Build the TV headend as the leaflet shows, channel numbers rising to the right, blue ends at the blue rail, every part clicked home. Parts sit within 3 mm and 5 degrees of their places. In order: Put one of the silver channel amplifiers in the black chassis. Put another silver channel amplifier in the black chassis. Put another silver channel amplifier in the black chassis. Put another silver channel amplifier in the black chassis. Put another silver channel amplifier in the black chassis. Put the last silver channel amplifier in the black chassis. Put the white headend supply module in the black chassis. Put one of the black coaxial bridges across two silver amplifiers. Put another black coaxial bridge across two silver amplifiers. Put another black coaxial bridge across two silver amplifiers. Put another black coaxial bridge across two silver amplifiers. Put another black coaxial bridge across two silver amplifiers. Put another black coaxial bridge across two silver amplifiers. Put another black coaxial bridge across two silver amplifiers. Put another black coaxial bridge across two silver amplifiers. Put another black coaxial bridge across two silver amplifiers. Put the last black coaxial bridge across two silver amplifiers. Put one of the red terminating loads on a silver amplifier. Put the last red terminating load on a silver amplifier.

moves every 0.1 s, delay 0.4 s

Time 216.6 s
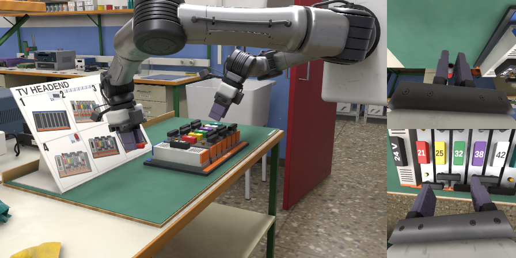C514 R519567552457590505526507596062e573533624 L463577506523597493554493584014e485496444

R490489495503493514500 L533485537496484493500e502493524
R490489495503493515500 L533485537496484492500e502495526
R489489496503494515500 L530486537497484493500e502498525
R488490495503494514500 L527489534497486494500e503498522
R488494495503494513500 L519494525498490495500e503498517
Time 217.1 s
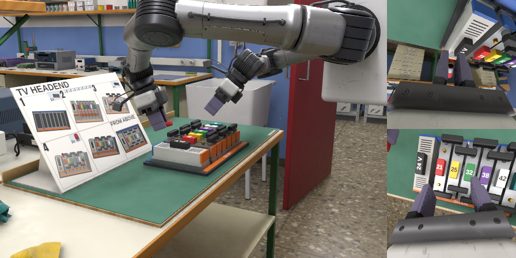C514 R514561550435576504513506599062e573532624 L480568526538592495525495597014e485493457

R487498497503495511500 L511496515499493497500e501501511
R485502498502497507500 L504498506e500501504
R485506499501498504500 L501500502
R489506499
R494503500
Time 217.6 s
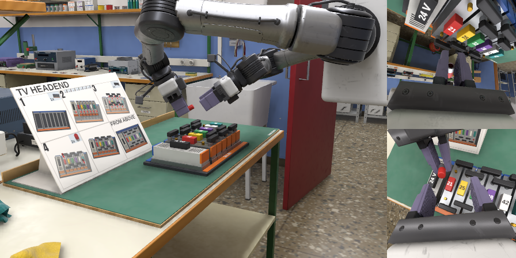C514 R508556547417556499500502600062e573532625 L495562544549587501499499600014e486491469

R497501500
hold
hold
hold
hold
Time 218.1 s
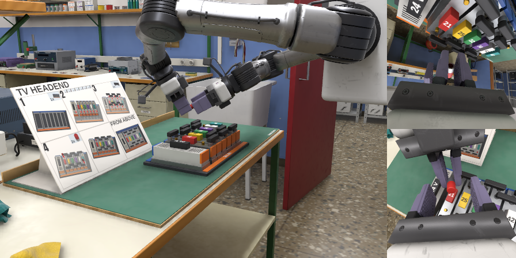C514 R502557546413550497496500600062e573533623 L496562546550587502496500600014e486491470

hold
R501502500
hold
R500501500
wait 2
R500500500500500500460
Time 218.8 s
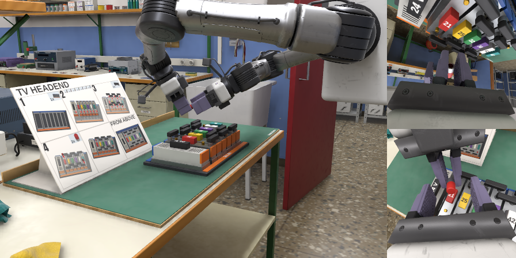C514 R502558546413550497496500600062e573534623 L496561546550587502496500600014e486491470

R500500500500500500460
R500500500500500500460
hold
R500500500500500500460
R500500500500500500460
R500500500500500500464
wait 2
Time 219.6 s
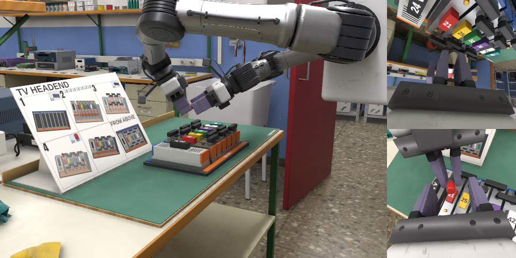C514 R501558546413550497496500600052e573534623 L496561546550587502496500600014e486491470

hold
hold
hold
hold
hold
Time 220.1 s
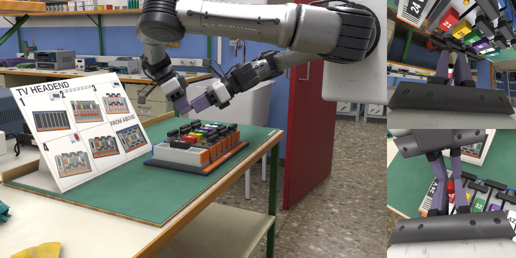C514 R501558546413550497496500600014e573534623 L496562546550587502496500600014e486491470

L500500500500500500512
hold
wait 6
L499499500
R501501500 L497495500
R502503500500500499500 L495490499
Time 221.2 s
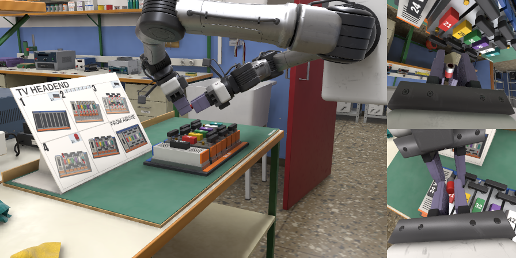C514 R501558546413550497496500600013e573534623 L496562546550587502496500600026e486491470

R503507500499501498500e499500500 L491485496500498499500
R502509500499502496500 L490483493501496498500
R498510501498504491500 L492488487501493497500
R494510501497506487500 L496494482502490496500e498496473
R491510501496507484500 L498499479502488495500
R490509501496508483500 L499501478502488495500
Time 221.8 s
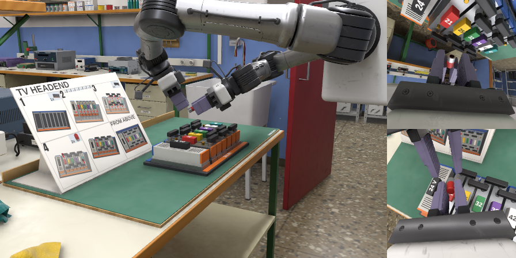C514 R502560546414552497497501600013e573534623 L493557545551586503494499600026e486490469

R491508502496508482500 L499502478502488495500
R491507502496508483500 L500502478502488494500
R490507502496508483500 L500502478502488494500
R490508501496508483500e487495486 L499502478503488495500
R491507501496508483500e487494486 L499502478503488495500e505510464
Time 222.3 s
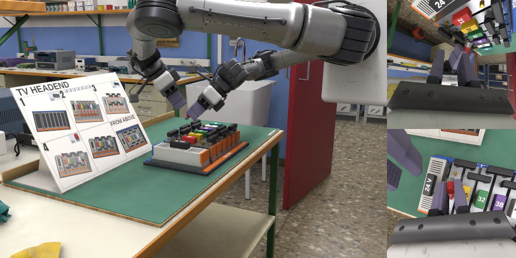C514 R498565547431572503510506599013e568533619 L492555535555582517475497597026e485489454

R491507501496508483500 L499503478502488495500e506514464
R491507500495508483500 L500503478502488495500
R491508501495508483500 L500502478502487494500
R492509500496508483500 L499503478502487494500
R494509500496508483500 L499503478502488495500
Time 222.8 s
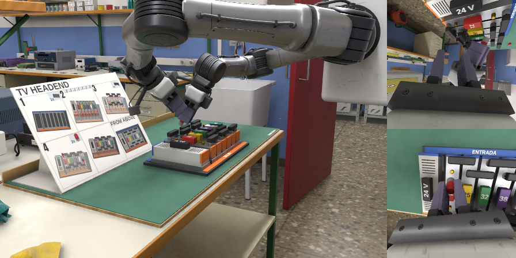C514 R493569548458591505527507596013e562531612 L492556523557575534453496588026e487493436

R495510500497507485500 L499502479502489495500
R496510500497506488500 L499502481502490496500
R498508500498504492500 L499502486502492497500
R500506500 L500501492501495498500
R500503501500500499500
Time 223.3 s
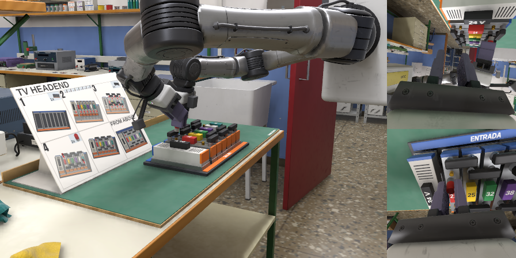C514 R489574548490599502543503590013e555531602 L491557511555568549434498575026e492498418

L500500500
hold
hold
hold
R500502501501500500500
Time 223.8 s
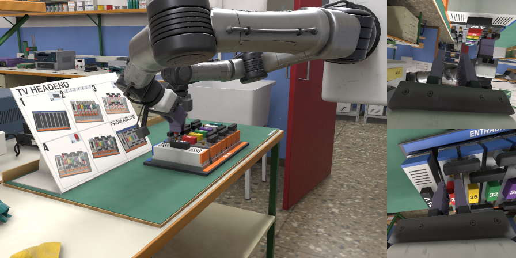C514 R489577548500600500547500588013e553532598 L491558506552564556427500568026e497500409

R500505501
R500507500
R501507500
R501509500
R500512500
R500512500
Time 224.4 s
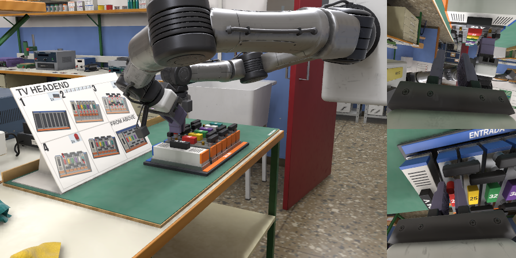C514 R488578548500600500547500588013e553533597 L491558506552565556427500568026e497500409

R500513500
R500514501
R500513501
R500507501 L500500499
R500500501
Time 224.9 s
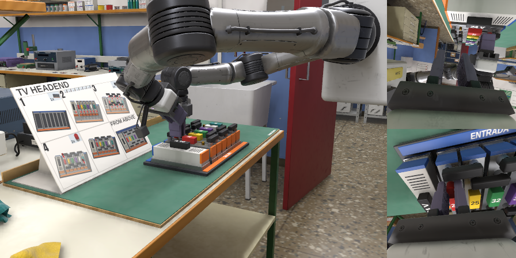C514 R489581548500600500547500588013e554534597 L491558506552565556427500568026e497500409

R500499500
hold
hold
hold
R500499500500501500515
hold
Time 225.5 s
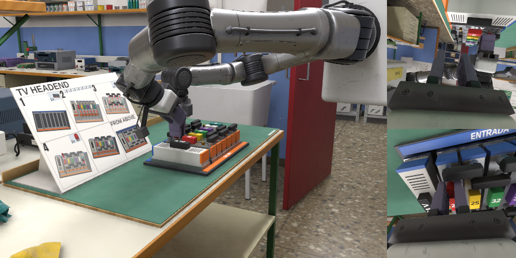C514 R489581548500600500547500588013e554535597 L491558506552565556427500568026e497500409

hold
hold
hold
hold
R500499501
R501496502500499500500
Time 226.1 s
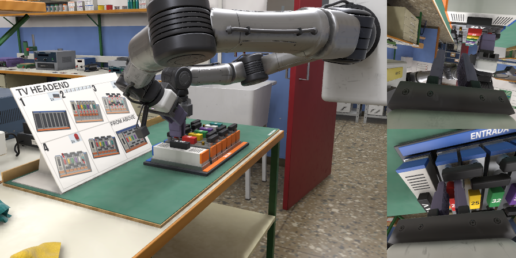C514 R489581548500600500547500588017e554534597 L491558506552565556427500568026e497500409

R502491505500497500500
R505487515500493500500e504489516
R509485528500489500500
R513488540500485500500
R516493547500482499500
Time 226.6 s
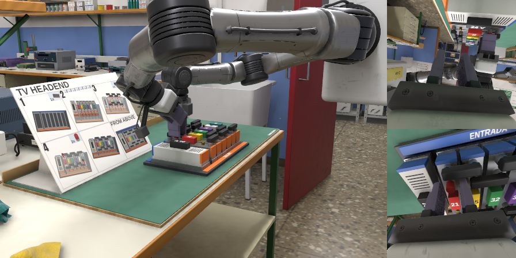C514 R489580548500600500547500588028e554534597 L491558506552565556427500568026e497500409

R516498550500481499500
R515500550500480500500
R514501550500480500500
R514502550500481500500e526492529
R514503550500481500500
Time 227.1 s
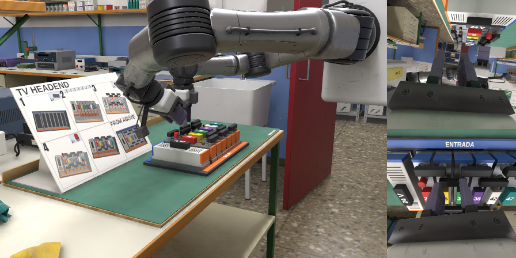C514 R493574562499600500529500596028e561529611 L491558506552565556427500568026e497500409

R514504550500480500500
R514506550500480499500
R514507550500481499500
R514508550500481500500
R514509550500480500500
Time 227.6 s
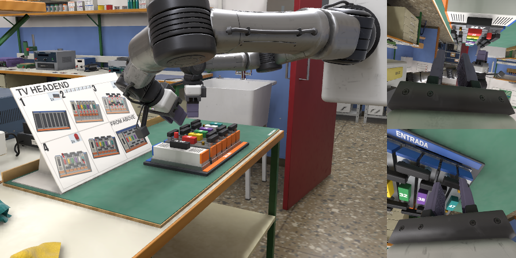C514 R501575592499600500489500599028e575527628 L491558506552565556427500568026e497500409

R514511549501480500500e520496512
R513512548501480500500e518496510
R512514548500480500500e517498508
R513517548500480500500
R512521543500481500500
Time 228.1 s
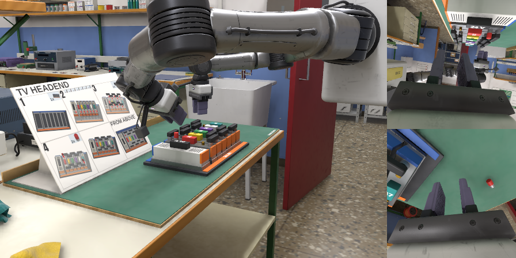C514 R509579619500600500454500589028e588526638 L491558506552565556427500568026e497500409

R510525536500482500500
R506522524500487500500
R503515514500492500500
R501508506501496500500
hold
